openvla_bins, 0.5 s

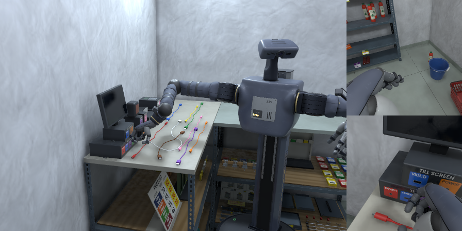R -173 148 1550, -14 97 -21, -96 -8 27, 13, tips 17 27 106, 17 66 107, 7 43 74, -10 40 66, -21 39 59. L 593 115 1133, -49 79 37, 25 -28 93, 96, tips 15 12 123, 21 -106 124, 4 -106 125, -13 -107 122, -28 -104 102. Base. Camera 636, 0 -96 -29

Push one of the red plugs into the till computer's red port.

124 133 126 128 127 127 36 128 127 128 128 130 128 128 129 128 128 128 128 128 128 128 128 128 128 128 128 128 255 128 128 128 128 128 128 128 128 128 128 128 128 128 128 128 128 128 128
